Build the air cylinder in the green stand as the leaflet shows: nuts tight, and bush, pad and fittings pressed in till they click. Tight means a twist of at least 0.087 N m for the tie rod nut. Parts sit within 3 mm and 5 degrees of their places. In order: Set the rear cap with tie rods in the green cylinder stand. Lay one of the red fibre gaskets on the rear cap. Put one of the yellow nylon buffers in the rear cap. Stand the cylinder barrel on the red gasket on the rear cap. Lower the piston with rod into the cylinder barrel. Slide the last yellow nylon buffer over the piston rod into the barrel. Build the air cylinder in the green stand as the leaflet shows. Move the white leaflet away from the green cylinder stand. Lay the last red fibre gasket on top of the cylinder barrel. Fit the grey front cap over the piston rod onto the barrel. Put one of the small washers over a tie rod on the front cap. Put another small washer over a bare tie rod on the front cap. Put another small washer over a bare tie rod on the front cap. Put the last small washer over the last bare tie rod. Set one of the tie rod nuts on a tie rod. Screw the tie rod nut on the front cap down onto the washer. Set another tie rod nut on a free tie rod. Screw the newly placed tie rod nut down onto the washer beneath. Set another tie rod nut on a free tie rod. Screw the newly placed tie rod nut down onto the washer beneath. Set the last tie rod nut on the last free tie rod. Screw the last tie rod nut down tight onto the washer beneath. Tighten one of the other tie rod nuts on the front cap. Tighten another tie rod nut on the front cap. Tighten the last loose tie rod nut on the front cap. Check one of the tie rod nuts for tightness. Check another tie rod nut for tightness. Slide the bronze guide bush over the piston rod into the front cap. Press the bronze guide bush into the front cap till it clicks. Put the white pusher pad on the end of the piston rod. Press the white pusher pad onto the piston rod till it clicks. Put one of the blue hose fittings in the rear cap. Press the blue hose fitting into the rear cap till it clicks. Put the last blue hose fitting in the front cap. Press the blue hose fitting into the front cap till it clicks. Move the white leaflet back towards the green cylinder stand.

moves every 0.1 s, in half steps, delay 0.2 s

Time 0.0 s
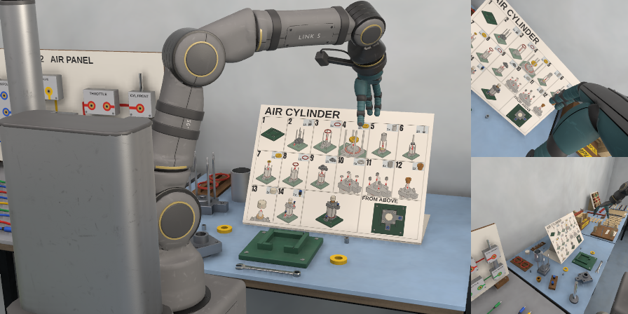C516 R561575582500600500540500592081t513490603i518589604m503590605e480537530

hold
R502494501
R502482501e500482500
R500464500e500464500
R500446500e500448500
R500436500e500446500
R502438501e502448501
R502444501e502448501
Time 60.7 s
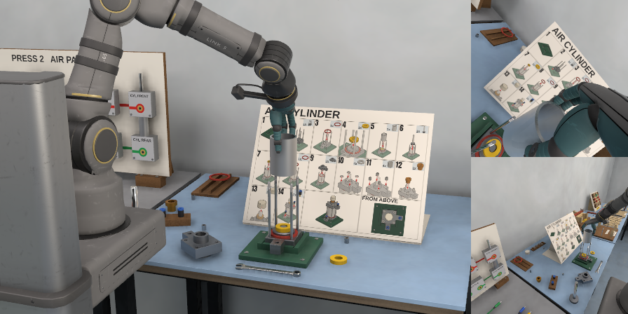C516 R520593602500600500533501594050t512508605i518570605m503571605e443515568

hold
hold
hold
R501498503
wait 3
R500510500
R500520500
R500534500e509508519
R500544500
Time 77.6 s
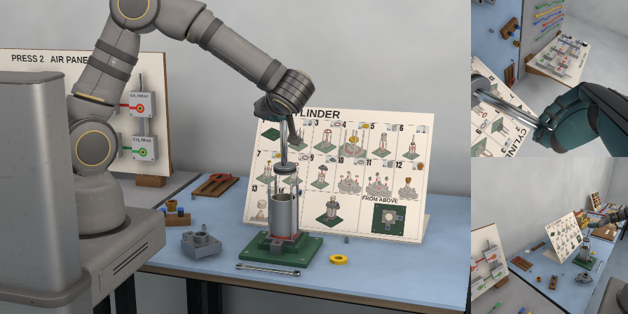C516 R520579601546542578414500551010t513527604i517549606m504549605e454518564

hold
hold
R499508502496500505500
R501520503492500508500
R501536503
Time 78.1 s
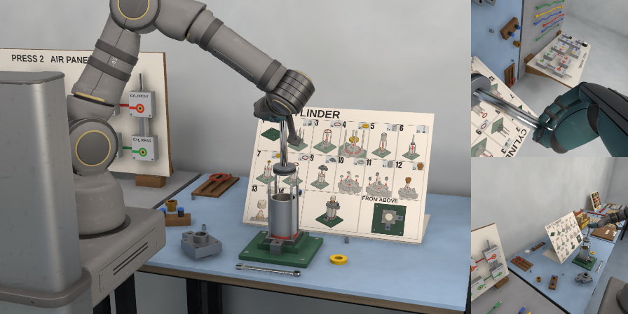C516 R520579601546542578414500551010t513527604i517549606m504549605e454518564

R501548503
R500552500
R500550500
R500534500
hold
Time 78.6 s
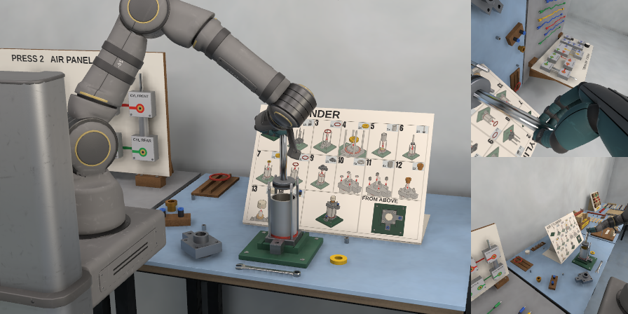C516 R520588602545546577414499551010t513527604i517549606m504549605e458521566

hold
hold
hold
hold
R500498500
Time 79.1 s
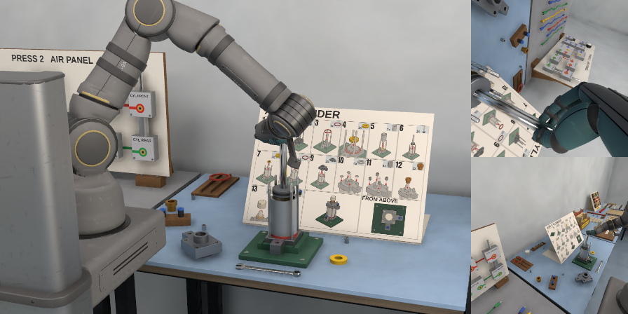C516 R520591602545546577414499551010t513527604i517549606m504549605e460522567

R501496498
hold
hold
hold
hold
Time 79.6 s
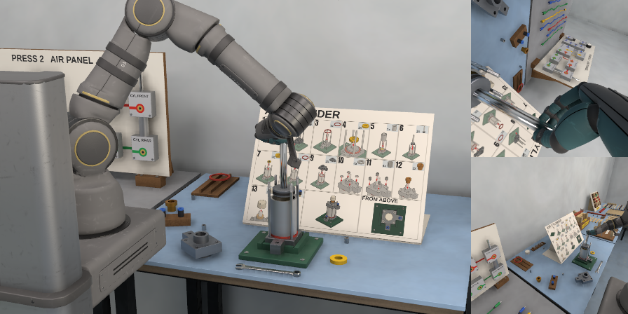C516 R520591601545546577414499551010t513527604i517549606m504549605e460522566

R497500501
R497502501
hold
R500506500
R500508500
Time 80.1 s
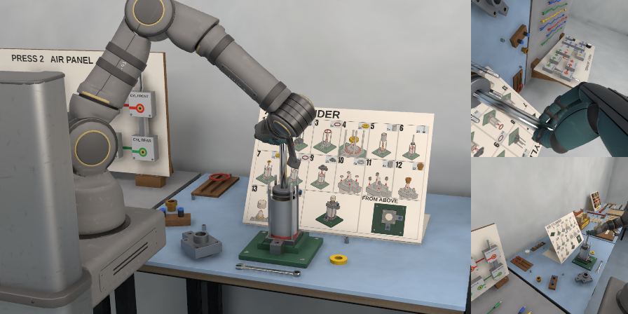C516 R520591601545546577414499551010t513527604i517549606m504549605e460522566

R500512500
R500510500
R500508500
hold
hold
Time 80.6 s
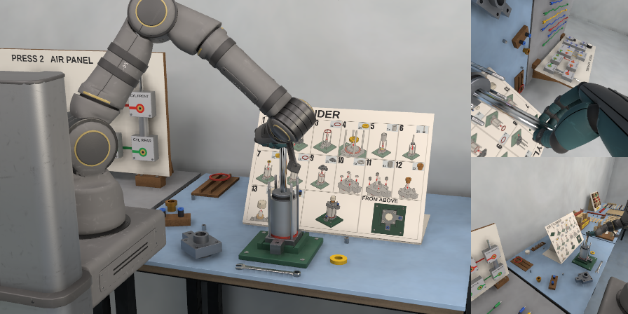C516 R520594601545546577414499551010t513527604i517549606m504549605e461523567

hold
R500510500
R500522500
R500538500
R500548500
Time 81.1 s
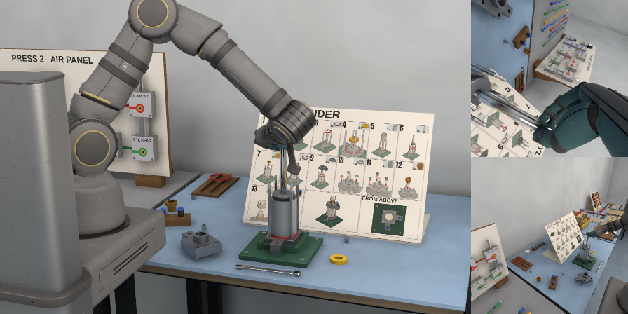C516 R520594601545546577414499551010t513527604i517549606m504549605e462523567

R500556500
R500554500
R499546502
R499532502
R500518500
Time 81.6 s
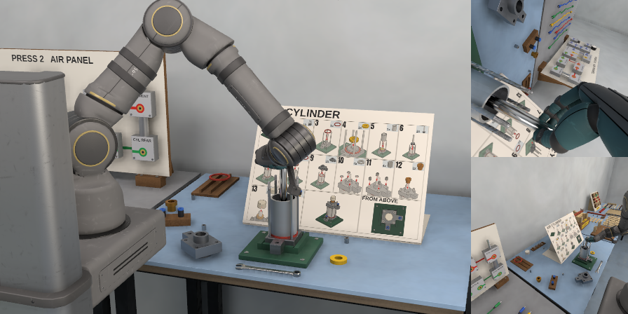C516 R520606601545546577414499551010t513527604i517549606m504549605e467528569

hold
R500500500497500501500
hold
hold
hold
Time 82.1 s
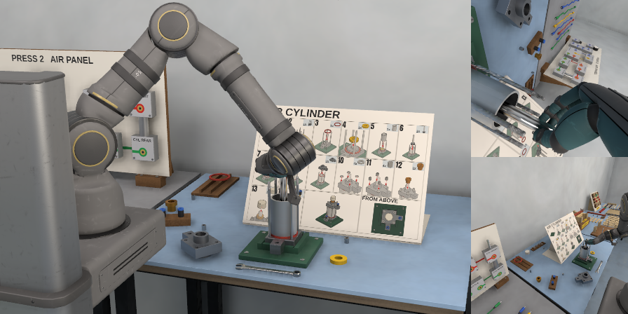C516 R520609601545547576414499551010t513527604i517549606m503549605e469530570

Rt501515495i500488496m500494498
Rt500505499i500496499m500498499
Rt500499500i500501500m500501500
R500500500t500499500i499501500
Rt500499500i499502500m500502500
Rt500498500i500502500m500502500
Rt500495499i500507499m500507499
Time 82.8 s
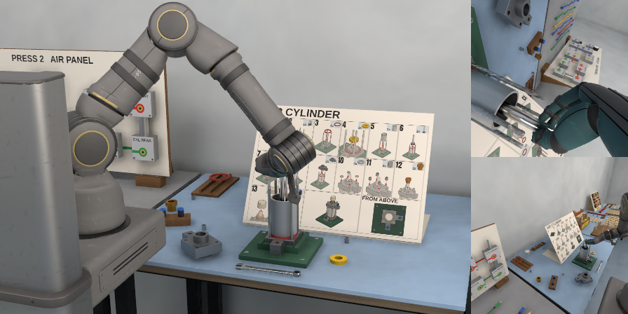C516 R520609601544547576414499551014t513525605i518551606m503550606e469530570

Rt500491499i500511499m500511499
Rt500493500i500509500m500509500
Ri500505500
hold
hold
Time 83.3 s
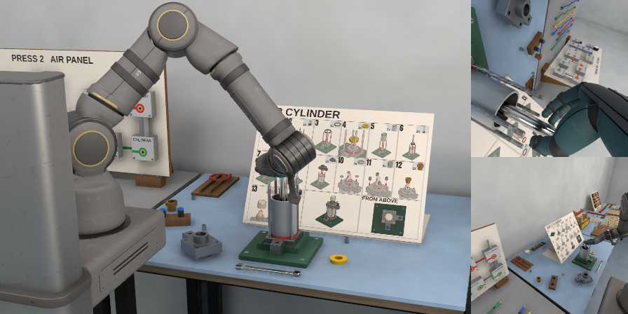C516 R520609601544547576414499551028t513519604i517559605m503559605e469530570

Rt500501500
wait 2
R499484502501500498500
R499464502
R499432502
R499412502
R499406502502500501500
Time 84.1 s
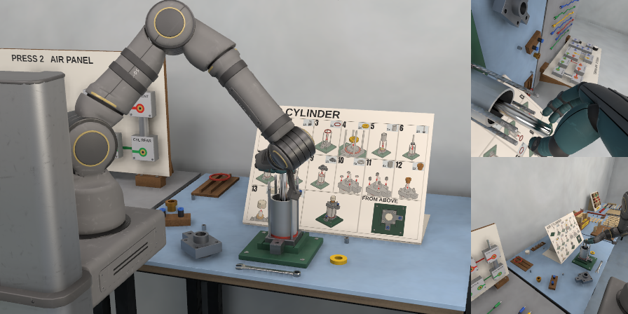C516 R520606601545547576414500551032t513517604i518562605m503562605e468528569

R499418502
R500448500
hold
R502494501
hold
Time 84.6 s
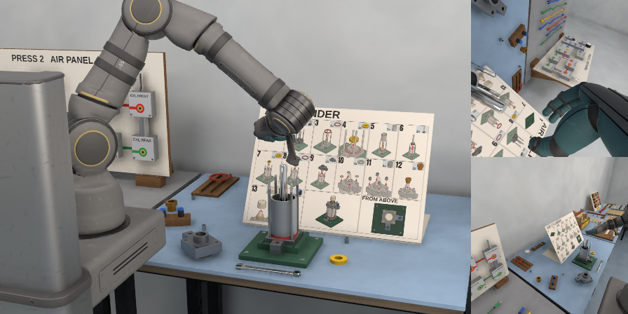C516 R520590601545546576414499551032t513517604i518562605m503562605e459521566

hold
B500499500
B500492500
B500480500
B500464499
B500451499
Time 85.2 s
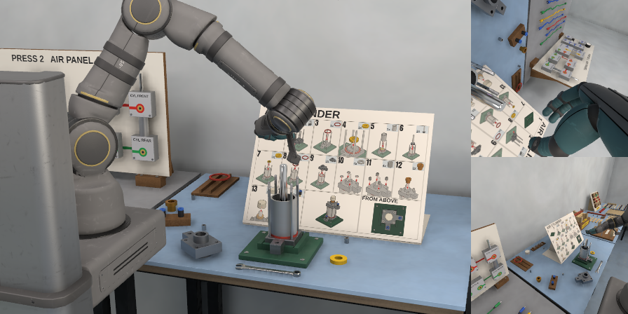C516 R520589601545546577414499551032t513517604i518562605m503562605e460521565

B500441499
B500436499
B501435498
B501438498
B500445499
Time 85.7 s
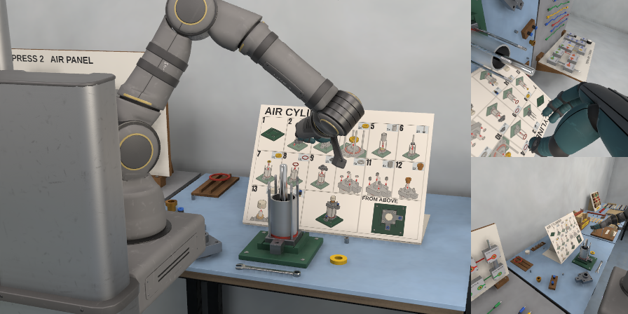C516 R543589592545546576414499551032t513517604i518562605m503562605e482521557

B500457499
B500471500
B501486500
B508496500
B523501499
